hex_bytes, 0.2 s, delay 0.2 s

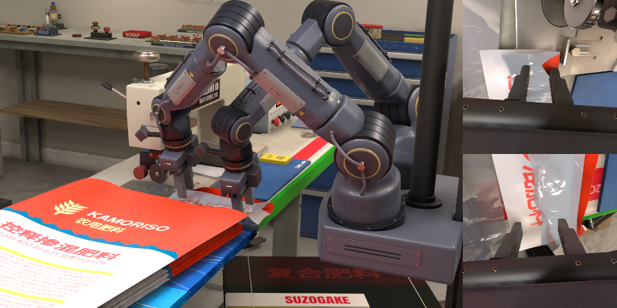R 42 561 1525, 14 93 34, 37 -37 85, 49. L -96 551 1622, 12 95 28, 39 -31 87, 27. Base. Camera 586, 1 28 96, 100 -2 0

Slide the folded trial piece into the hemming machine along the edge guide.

8008008008008008008C68027FF8208FC7ED7F9C96800800800
